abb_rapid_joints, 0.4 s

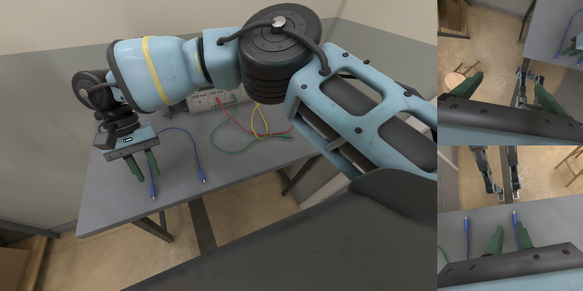R joints 134 -7 -112 66 -45 88 59, 440 76 912, -43 -5 -90, -10 99 -1, 28. L joints 19 120 43 119 -49 99 -134, 350 328 1135, 0 0 -100, 0 -100 0, 110. Torso joints 367. Base. Head -20 51. Camera 199 -26 1263, 59 -22 -78, -35 -94 0
T_ROB_R: MoveAbsJ [134.2,-7.5,-111.8,66.0,-44.5,88.3,58.8], vmax, fine, tool0;
T_ROB_R: g_MoveTo 28.0;
T_ROB_L: MoveAbsJ [19.5,120.1,43.0,118.7,-49.1,99.0,-133.6], vmax, fine, tool0;
T_ROB_L: g_MoveTo 110.0;
Set_torso [367.0];
Set_base [0.0,0.0,0.0];
Set_head [-20.2,51.0];

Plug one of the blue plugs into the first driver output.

T_ROB_R: MoveAbsJ [132.8,-8.0,-112.4,66.9,-44.0,83.5,65.1], vmax, fine, tool0;
Set_base [0.1,0.0,0.0];
